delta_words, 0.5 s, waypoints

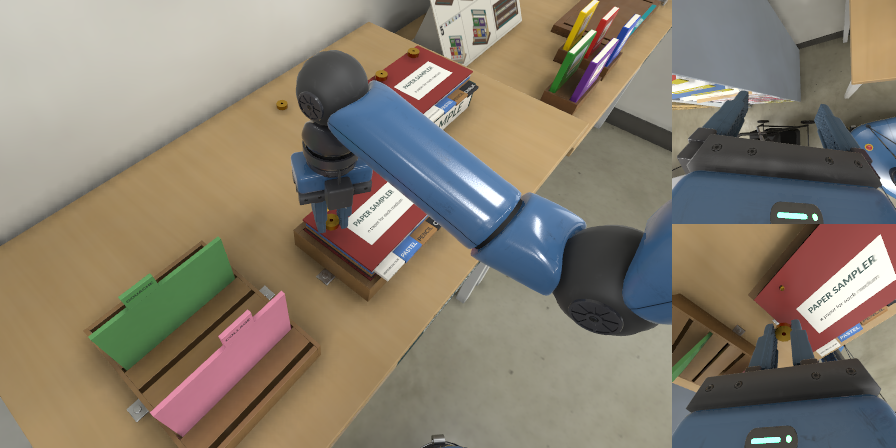R 1 498 375, 0 100 0, 97 0 26, 22. L -178 370 -220, -64 76 10, 69 51 51, 94. Base. Camera 611, 1 81 59, 100 -2 0

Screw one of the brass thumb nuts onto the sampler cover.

R left 2 up 2 away 41 ccw 18 close 22 L down 1 tipaway 0 B500500500
